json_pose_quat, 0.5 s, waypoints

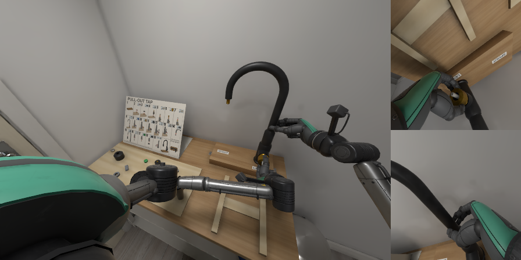R 628 23 1035, 15 90 -40, 99 -16 1, 19, tips 22 31 123, 22 66 125, 5 64 125, -10 43 56, -22 42 51. L 559 20 901, 98 19 0, 0 0 100, 35, tips 16 -20 124, 24 -70 126, 6 -70 125, -10 -43 56, -22 -42 51. Base. Head 32 31. Camera 118 47 1340, 67 46 -59, 53 -84 -5
{"right": {"position": [0.628, 0.023, 1.035], "rotation": [0.350, -0.635, -0.546, -0.421], "gripper": 0.019, "thumb": [0.022, 0.031, 0.123], "index": [0.022, 0.066, 0.125], "middle": [0.005, 0.064, 0.125], "ring": [-0.010, 0.043, 0.056], "little": [-0.022, 0.042, 0.051]}, "left": {"position": [0.559, 0.020, 0.901], "rotation": [0.449, 0.450, 0.547, 0.545], "gripper": 0.035, "thumb": [0.016, -0.020, 0.124], "index": [0.024, -0.070, 0.126], "middle": [0.006, -0.070, 0.125], "ring": [-0.010, -0.043, 0.056], "little": [-0.022, -0.042, 0.051]}, "base": [0.000, 0.000, 0.000], "head": [0.566, 0.547]}

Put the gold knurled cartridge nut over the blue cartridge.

{"right": {"position": [0.629, 0.024, 1.033], "rotation": [0.353, -0.636, -0.544, -0.418], "gripper": 0.004, "thumb": [0.025, 0.067, 0.105], "index": [0.020, 0.047, 0.119], "middle": [0.006, 0.047, 0.117], "little": [-0.021, 0.042, 0.051]}, "left": {"position": [0.562, 0.022, 0.899], "rotation": [0.447, 0.450, 0.548, 0.546], "gripper": 0.042, "thumb": [0.016, -0.016, 0.124], "index": [0.024, -0.074, 0.126], "middle": [0.005, -0.074, 0.125], "little": [-0.021, -0.041, 0.052]}}
